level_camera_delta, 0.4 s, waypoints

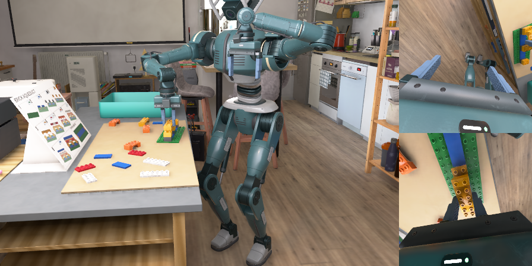R -139 410 1519, 2 100 0, 100 -2 -9, 31. L 166 185 1381, -1 100 0, -76 -1 65, 110. Base. Camera 487, 0 29 96, 100 2 0

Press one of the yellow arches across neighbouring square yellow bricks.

R501504499500500500470 L500500500 B500500500
